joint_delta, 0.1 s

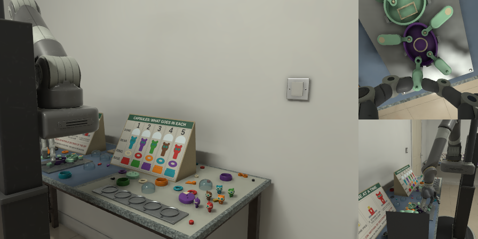R joints -87 47 -15 114 22 26 153, 191 463 50, 0 0 -100, -34 -94 0, 12, tips 0 -20 158, 30 115 164, 0 15 160, -30 115 164. Torso joints 855. Base. Camera -376 -929 441, 73 67 -15, 67 -74 1

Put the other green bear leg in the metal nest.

R502502503504504493499496t500502499i500500500m500498499r500500500 B500500500
